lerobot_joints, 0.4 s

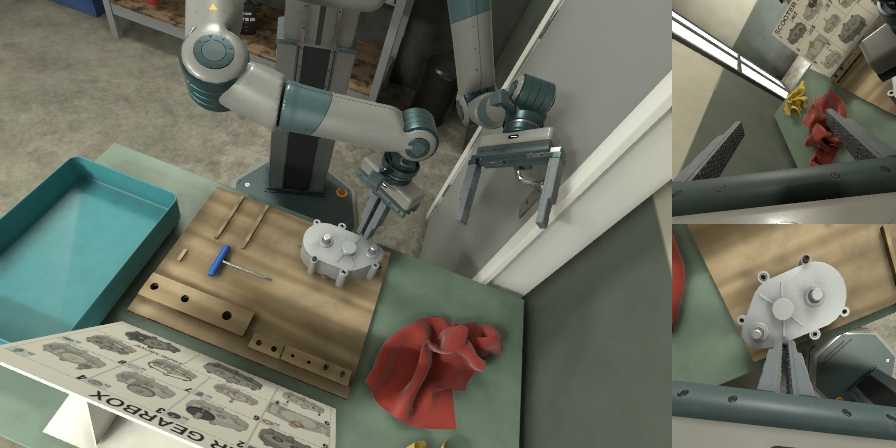R joints 68 -1 -91 83 -118 92 138, 553 107 77, 9 -10 -99, -79 -61 -1, 8. L joints 8 27 4 128 38 -64 132, 643 289 268, 88 -32 -36, -48 -55 -68, 128. Torso joints 813. Base. Camera 1041 -102 757, -58 17 -79, 4 98 18
{"right_j1.pos": 67.8, "right_j2.pos": -0.7, "right_j3.pos": -91.0, "right_j4.pos": 83.4, "right_j5.pos": -117.7, "right_j6.pos": 91.8, "right_j7.pos": 137.5, "right_grip.pos": 6, "left_j1.pos": 7.8, "left_j2.pos": 26.8, "left_j3.pos": 3.7, "left_j4.pos": 128.2, "left_j5.pos": 37.8, "left_j6.pos": -63.5, "left_j7.pos": 131.8, "left_grip.pos": 100, "t1.pos": 813.4, "forward.pos": 0.0, "left.pos": 0.0, "turn_left.pos": 0.0}

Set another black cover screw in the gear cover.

{"right_j1.pos": 68.1, "right_j2.pos": -0.6, "right_j3.pos": -90.8, "right_j4.pos": 83.7, "right_j5.pos": -117.4, "right_j6.pos": 92.1, "right_j7.pos": 137.6, "right_grip.pos": 16, "left_j1.pos": 7.9, "left_j2.pos": 26.8, "left_j3.pos": 3.7, "left_j4.pos": 128.2, "left_j5.pos": 37.8, "left_j6.pos": -63.6, "left_j7.pos": 131.8, "left_grip.pos": 100, "t1.pos": 813.4, "forward.pos": 0.2, "left.pos": 0.0, "turn_left.pos": 0.0}
